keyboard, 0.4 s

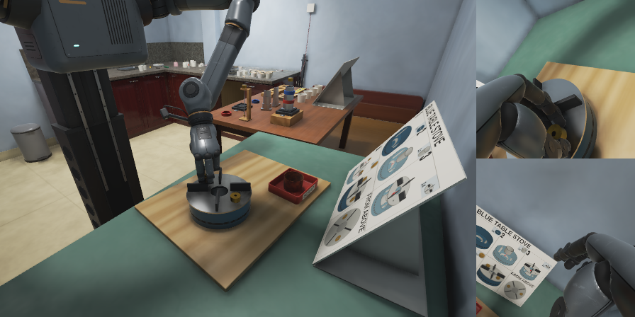R 70 -132 502, 0 100 0, 83 0 -56, 96, tips 17 -13 122, 29 106 123, 6 107 125, -18 107 121. L -95 341 531, 1 100 1, -31 0 95, 15, tips 17 -30 123, 25 -61 124, 6 -62 124, -13 -40 60. Camera 424, 0 47 88, 100 1 0

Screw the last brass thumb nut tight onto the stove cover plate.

R> w1 L> a1 f1 w2 e51 x15 thumb -1 0 0 ring 0 -1 -2
